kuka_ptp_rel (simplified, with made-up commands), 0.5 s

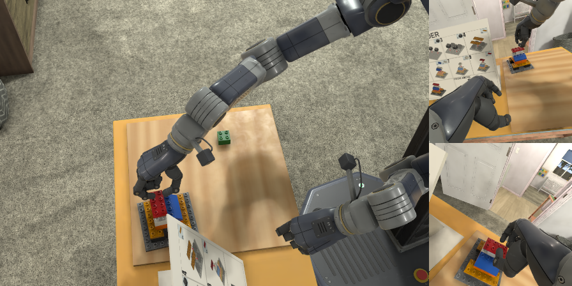R joints 12 59 -49 68 24 -70 48, 676 -53 124, 10 23 -97, 99 -13 7, 5, tips 17 32 106, 18 62 108, 6 43 73, -10 40 64, -21 39 58. L joints -57 25 69 125 6 -101 -5, 430 120 119, 0 -42 -91, -100 0 0, 31, tips 15 -15 125, 15 -79 125, 6 -44 74, -10 -40 67, -21 -39 60. Torso joints 490. Base. Camera 769 516 1103, -21 -55 -81, -93 37 0

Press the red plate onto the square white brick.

R: PTP_REL {A1 9.70, A2 -5.96, A3 -2.16, A4 25.22, A5 -0.59, A6 -15.34, A7 3.07}
R: GRIP(52.4)
R: SET_thumb({thumb_x 0.8, thumb_y -27.7, thumb_z 17.7})
R: SET_index({index_x -2.7, index_y 25.3, index_z 17.4})
R: SET_ring({ring_x -0.1, ring_y 0.2, ring_z 1.3})
L: PTP_REL {A1 -0.13, A2 -0.19, A3 0.18, A4 -0.12, A5 0.17, A6 0.23, A7 0.03}
L: GRIP(30.4)
SET_torso({t1 0.9})
